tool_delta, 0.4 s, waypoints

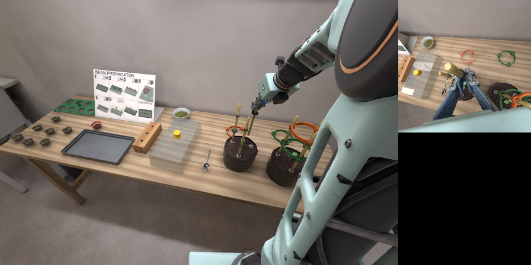R 229 374 549, -9 84 53, 98 0 18, 8. Base. Camera 690, 0 69 73, 100 0 0

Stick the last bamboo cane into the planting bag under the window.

R460516520498499503492
